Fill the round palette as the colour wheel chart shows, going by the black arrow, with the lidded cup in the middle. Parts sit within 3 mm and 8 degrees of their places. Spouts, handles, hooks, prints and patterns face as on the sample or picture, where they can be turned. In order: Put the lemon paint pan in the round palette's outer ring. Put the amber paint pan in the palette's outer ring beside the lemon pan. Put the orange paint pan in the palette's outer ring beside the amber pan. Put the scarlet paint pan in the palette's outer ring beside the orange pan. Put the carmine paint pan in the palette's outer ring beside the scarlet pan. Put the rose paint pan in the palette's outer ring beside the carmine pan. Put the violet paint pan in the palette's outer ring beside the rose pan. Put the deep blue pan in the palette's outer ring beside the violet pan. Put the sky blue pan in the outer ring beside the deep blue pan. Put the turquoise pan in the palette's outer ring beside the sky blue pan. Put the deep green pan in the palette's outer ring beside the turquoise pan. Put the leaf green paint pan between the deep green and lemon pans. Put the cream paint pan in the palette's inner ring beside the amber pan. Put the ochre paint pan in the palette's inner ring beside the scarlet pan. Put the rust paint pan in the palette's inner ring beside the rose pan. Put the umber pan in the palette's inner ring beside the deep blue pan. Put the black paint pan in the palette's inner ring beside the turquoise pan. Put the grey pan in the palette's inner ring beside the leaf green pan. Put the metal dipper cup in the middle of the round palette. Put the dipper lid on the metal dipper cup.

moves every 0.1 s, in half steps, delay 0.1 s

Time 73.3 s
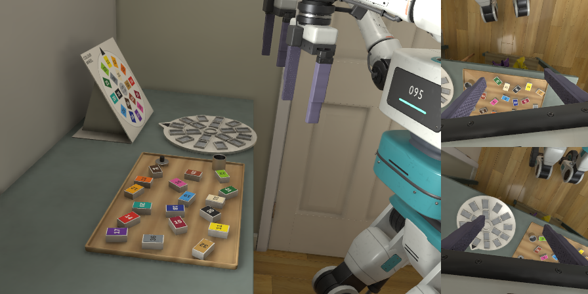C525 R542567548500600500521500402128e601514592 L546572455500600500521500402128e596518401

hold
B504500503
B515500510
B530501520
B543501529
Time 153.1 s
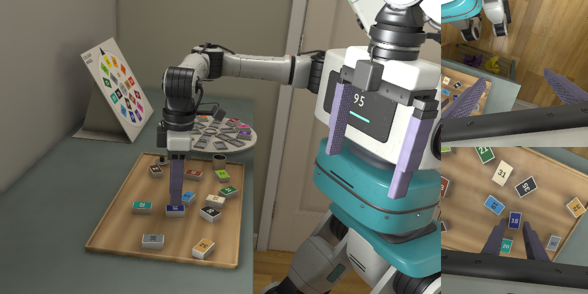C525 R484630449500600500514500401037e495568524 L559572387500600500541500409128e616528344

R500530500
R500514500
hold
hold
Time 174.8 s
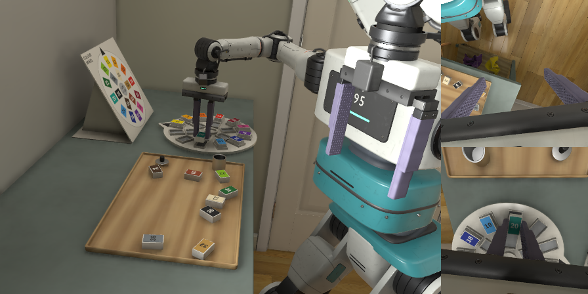C525 R494631545500600500403500522026e551566595 L559572387500600500541500409128e616527344

R502520500
R500516500
R500510500
hold
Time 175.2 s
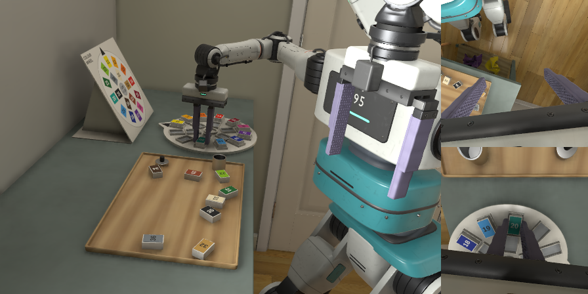C525 R494635545500600500403500522026e551566595 L559572387500600500541500409128e616528344

hold
R500504500500500498511
hold
hold
hold
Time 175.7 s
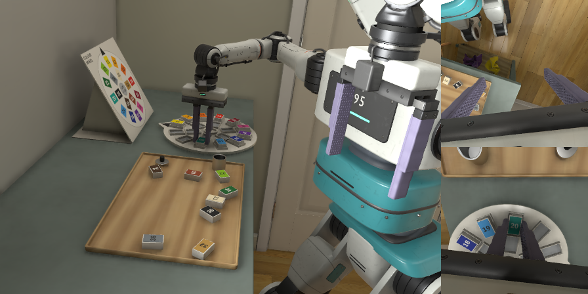C525 R494635545500600500403500523026e551566595 L559572387500600500541500409128e616528344

hold
hold
R500496500
R500484500
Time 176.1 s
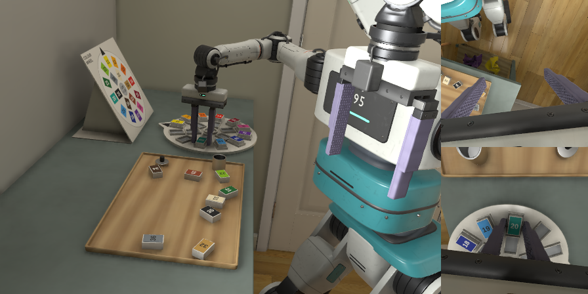C525 R494635545500600500403500523037e551566595 L559572387500600500541500409128e616528344

R500470498500498500500
R504464485500484500500
R508466471500468500500
R512474456500454500500
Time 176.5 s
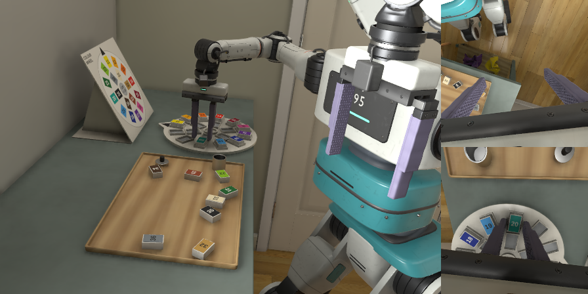C525 R495630544500600500402500517037e550566595 L559572387500600500541500409128e616528344

R516482445500442500500
R517492441500438500500
R517498439500438500500
R517500439500438500500
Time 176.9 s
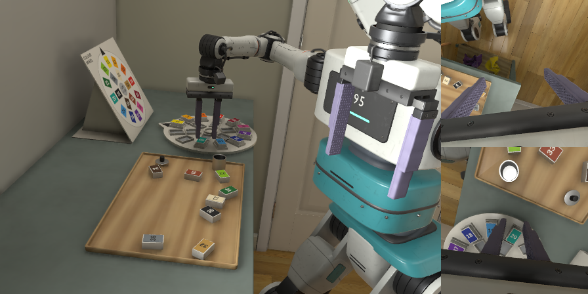C525 R498626533500600500403500477037e543566592 L559572387500600500541500409128e616528344

R517500439500438500500
R517500439500438500500
R517500439500438498500
R517500441500438498500e451498467
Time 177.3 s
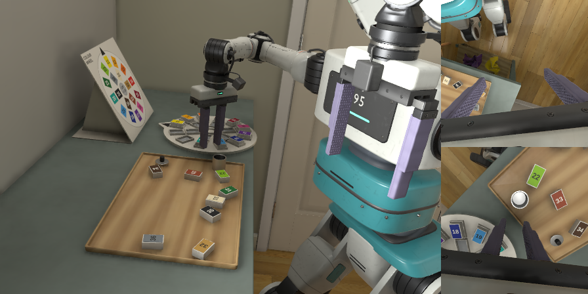C525 R502626519499600501425500434037e532566587 L559572387500600500541500409128e616528344

R517500441498438500500e452492465 Le500496500
R517500439498438500500
R517500439500438500500
R517500439500438500500
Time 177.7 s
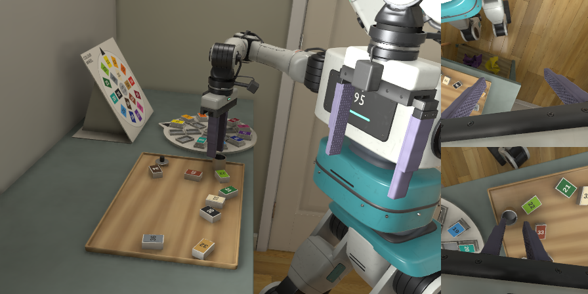C525 R505626506499600500464500407037e521566579 L559572387500600500541500409128e616527344

R517500439500438500500
R517500439500438498500
R517500439498438498500e459494443 Le500500502
R517502441498438500500
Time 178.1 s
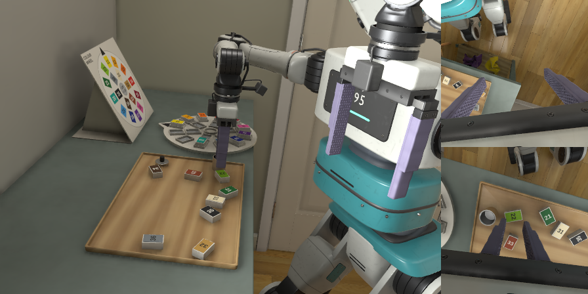C525 R509626492500600501511501401037e510566567 L559572387500600500541500409128e616527344

R517502441498440500500
R516502445500446500500
R513504452500456500500
R511508464500470500500
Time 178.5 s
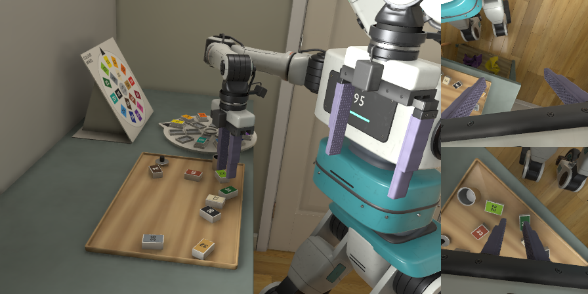C525 R513626479500600500554500416037e502566553 L559572387500600500541500409128e616527344

R507510479498484500500
R503506491498494500500
R502502498
R500500498500500500500
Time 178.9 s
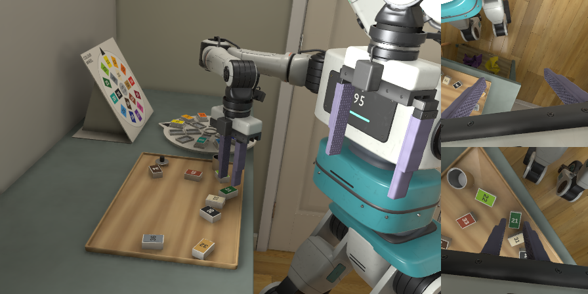C525 R515628474500600500566500425037e499567547 L559572387500600500541500409128e616527344

R500500500
R500504500
R500524500
R500542500
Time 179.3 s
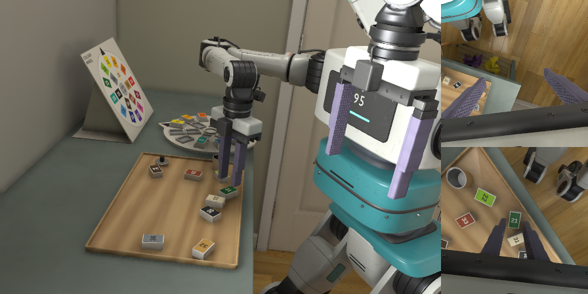C525 R515628474500600500566500425037e499567547 L559572387500600500541500409128e616527344

R500540500
R500528502
R500514500
hold
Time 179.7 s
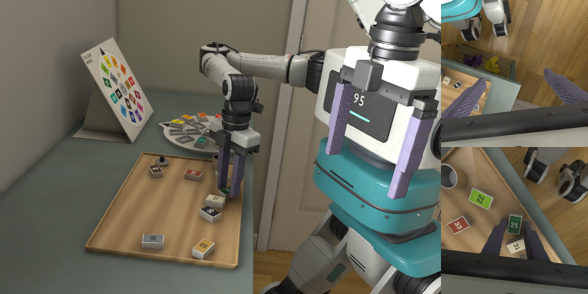C525 R515636474500600500566500425037e500571547 L559572387500600500541500409128e616527344

hold
R500500500500500500485
hold
hold
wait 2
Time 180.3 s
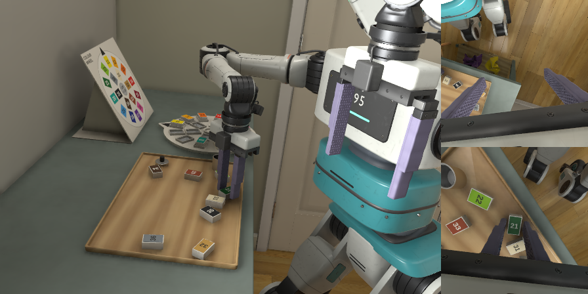C525 R515636474500600500566500425031e500571547 L559572387500600500541500409128e616527344

hold
hold
R500500500500500500496
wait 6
R500484500
R500468500500502500500
R499456504500516500500e499472504
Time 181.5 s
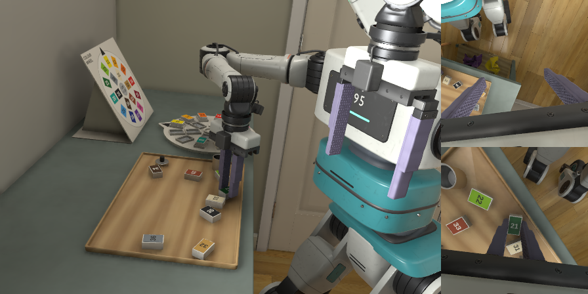C525 R515635474500600500566500425026e500571547 L559572387500600500541500409128e616527344

R496452511500532500500
R488458528500548500500
R481472545500558498500
R476484556500562498500
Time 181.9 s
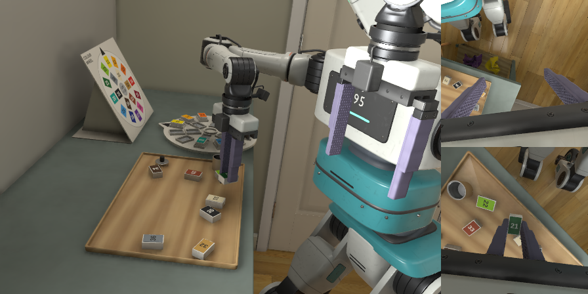C525 R513626477499600500547500412026e501565551 L559572387500600500541500409128e616527344

R475492560502564500500
R475498560502564500500
R474500558500564500500
R473500561500562500500
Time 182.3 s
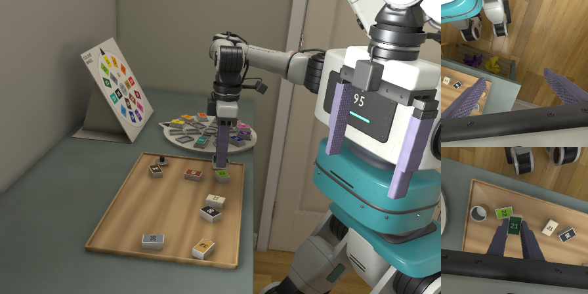C525 R508623490500600500501500400026e508565564 L559572387500600500541500409128e616527344

R473500561502562500500
R475500560502564500500
R475500560500564502500
R475500560500562502500
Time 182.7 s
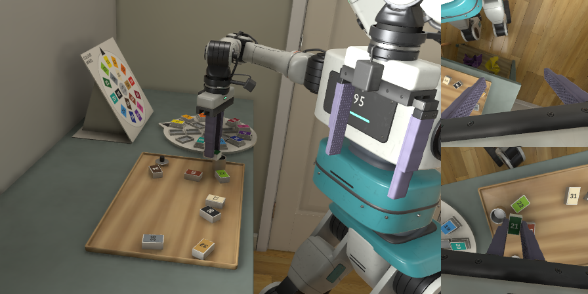C525 R502623503501600500453500412026e518566576 L559572387500600500541500409128e616527344

R472500559502562500500
R472500559502562500500
R475500560500562500500
R475500560500564500500
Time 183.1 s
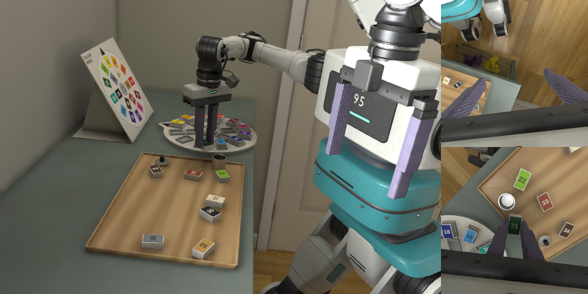C525 R496623516500600500418500443026e527566584 L559572387500600500541500409128e616527344

R475500560500564500500
R472500559502562502500
R472500559502562502500
R475500560500562500500
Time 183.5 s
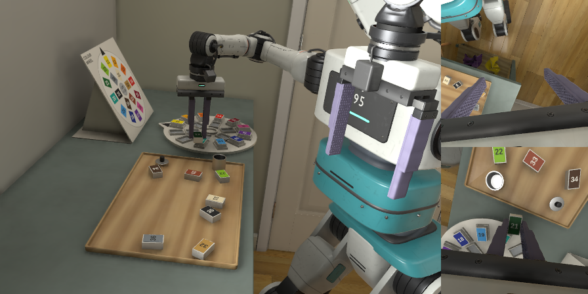C525 R491623530500600500401500489026e536566589 L559572387500600500541500409128e616527344

R475500560500562500500
R474504558500564500500
R474508558502562500500
R477514552502554502500
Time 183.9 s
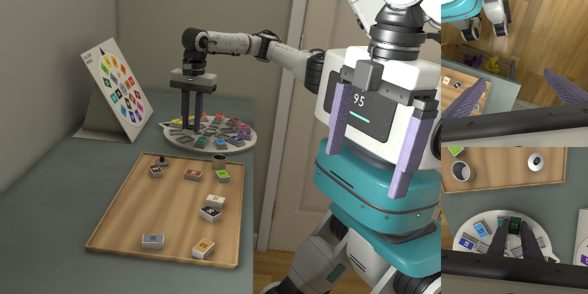C525 R485624543501600499407501537026e541566592 L559572387500600500541500409128e616527344

R482522541500544502500
R490524526500530500500
R494520513500518500500
R497512505
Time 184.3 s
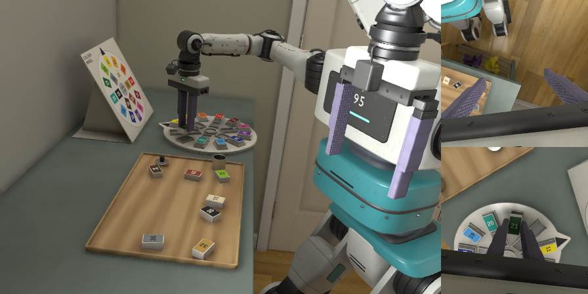C525 R481628552501600500425501566026e544566593 L559572387500600500541500409128e616527344

hold
hold
R502500498500500500500
hold
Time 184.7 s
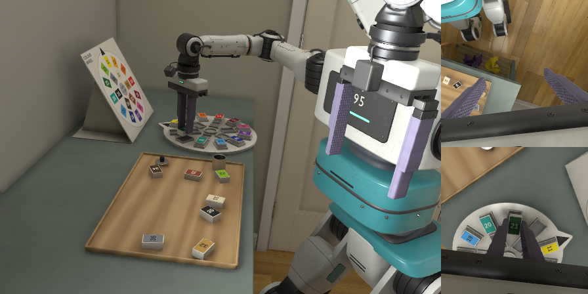C525 R481630553500600500427500568026e544566593 L559572387500600500541500409128e616527344

R500500500
R500502500
R500510500
R502520500
R502522500
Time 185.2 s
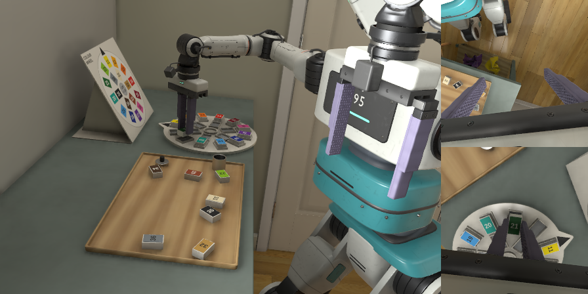C525 R481631553500600500427500568026e544566593 L559572387500600500541500409128e616527344

R500518500
R500514500
R500510500
R498506500
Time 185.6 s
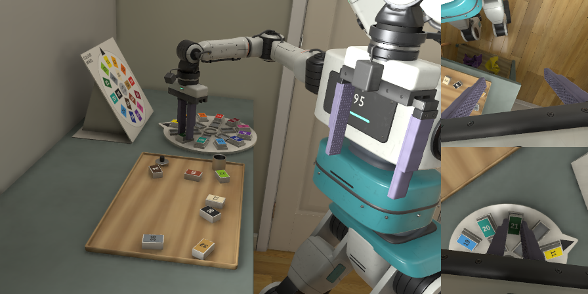C525 R481635553500600500427500568026e544566593 L559572387500600500541500409128e616527344

hold
hold
R500500500
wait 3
R500502500500500500511
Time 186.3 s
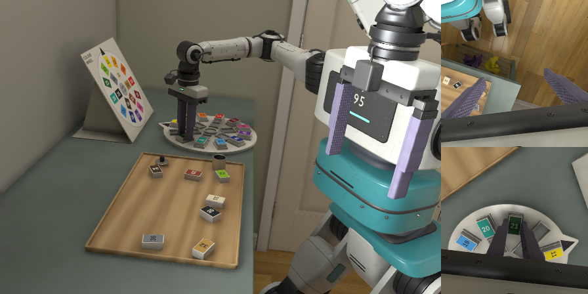C525 R481635552500600500427500568026e544566593 L559572387500600500541500409128e616527344

hold
hold
hold
R500498500
R500482498
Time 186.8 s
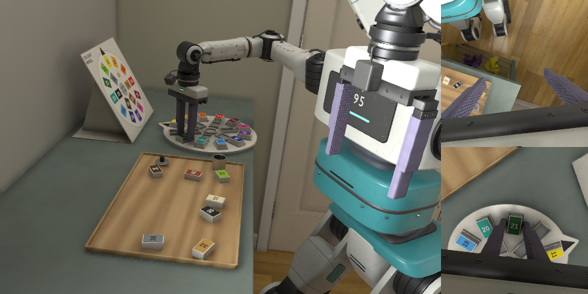C525 R481635553500600500427500568037e544566593 L559572387500600500541500409128e616527344

R503462493
R514458472500488500500
R526464447500474500500
R536476428500462500500
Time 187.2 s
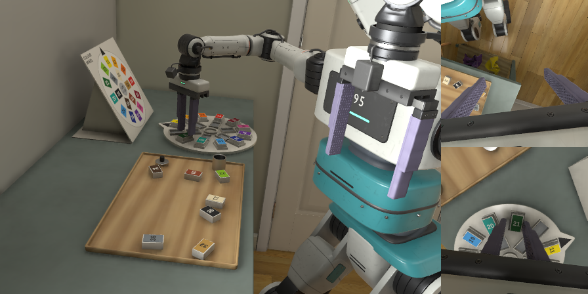C525 R483629550500600500425500566037e544565593 L559572387500600500541500409128e616527344

R542490419500452500500
R546498414500448500500
R545500412500446498500
R545500412500446498500
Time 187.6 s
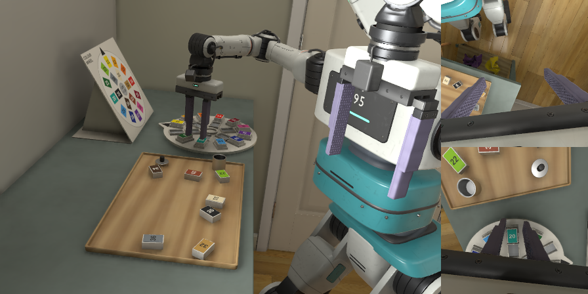C525 R491626533499600500407499537037e539566591 L559572387500600500541500409128e616527344

R545500412500446498500
R545500412500446500500
R545500412498448500500e436504453
R542502419498452498500e440502450
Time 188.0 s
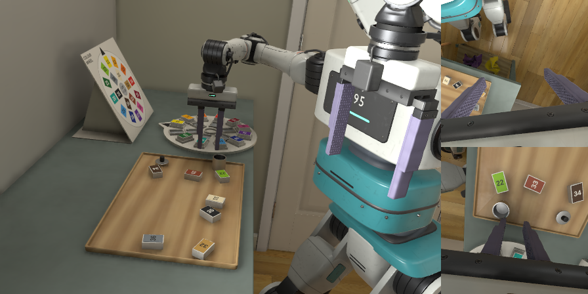C525 R501626513499600501400499496037e526568583 L559572387500600500541500409128e616527344

R538504428500460498500e441500446
R528508445500472498500e457506456
R519510463498484500500
R509510480498492500500
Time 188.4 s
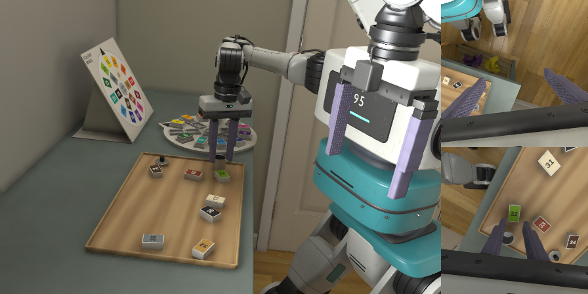C525 R509626498500600501406500466037e514569572 L559572387500600500541500409128e616527344

R503504493
hold
hold
R500522502
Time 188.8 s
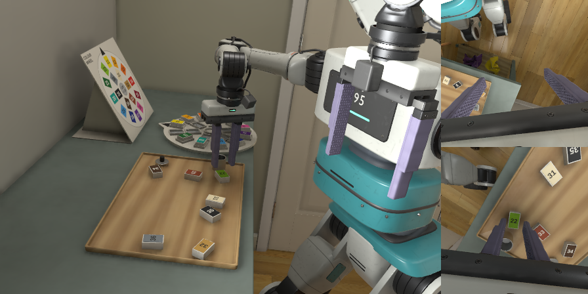C525 R511628495500600500407500462037e512569570 L559572387500600500541500409128e616527344

R501544504
R500542502
R500530502
R500514500
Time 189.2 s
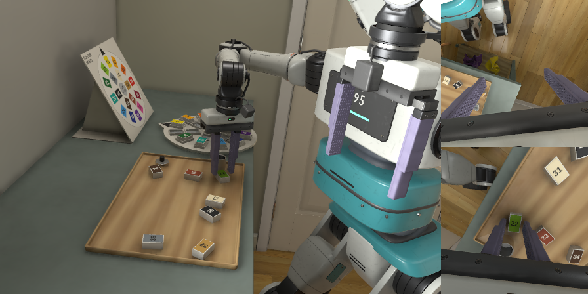C525 R511634496500600500407500462037e513572570 L559572387500600500541500409128e616527344

R500504500
hold
R500500500500500500485
hold
hold
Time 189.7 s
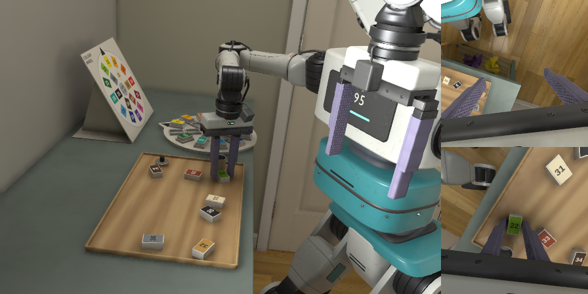C525 R511636496500600500407500462037e513572571 L559572387500600500541500409128e616527344

hold
hold
hold
R500500500500500500496
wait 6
R500474500
R499448504500502500500
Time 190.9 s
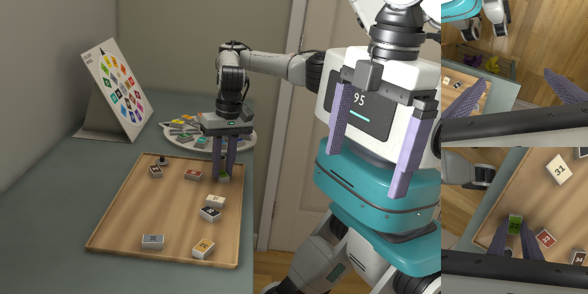C525 R511636496500600500407500463026e513572571 L559572387500600500541500409128e616527344

R487442524500516500500
R473448549500534498500
R460468573500552498500
R453488590502562500500
